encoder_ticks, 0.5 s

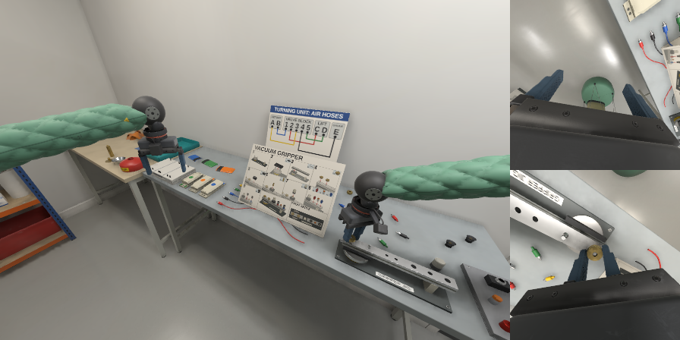R joints -21 110 7 139 91 -66 -128, 482 -404 86, 0 0 -100, -4 100 0, 27. L joints 99 49 -86 107 -82 98 -121, 743 217 259, 0 0 -100, 0 -100 0, 110. Torso joints 637. Base. Camera 150 -17 572, 86 -14 -50, -16 -99 0
1808,3302,2126,3628,3085,1301,588,27,3171,2602,1067,3268,1119,3163,675,110,637,0,0,2048

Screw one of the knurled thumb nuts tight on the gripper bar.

1815,3308,2115,3629,3086,1311,1215,0,3171,2602,1067,3268,1119,3163,675,110,637,0,0,2048
